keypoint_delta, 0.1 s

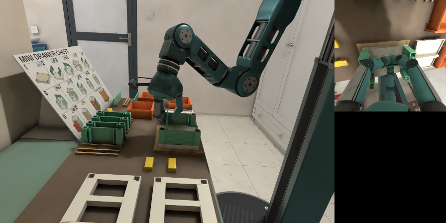R 6 255 568, 4 97 23, 52 -22 82, 0, tips 0 -6 151, 5 3 151, -9 5 152. Base. Camera 345, 2 38 93, 100 -5 0

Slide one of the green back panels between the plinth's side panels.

R500516500485506476514493523t500522484i472484475m531481474 B500500500
